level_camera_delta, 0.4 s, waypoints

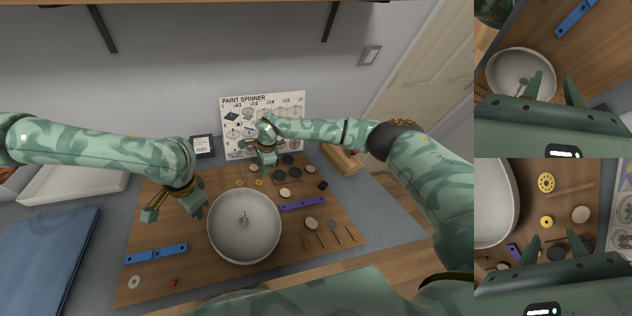R 102 504 408, 0 100 0, -21 0 98, 52. L -120 421 195, 1 100 0, -72 1 69, 42. Base. Head -12 47. Camera 604, 0 73 68, 100 0 0

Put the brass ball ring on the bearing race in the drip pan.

R410538493501500500500 L354507480500551500500 B500500500
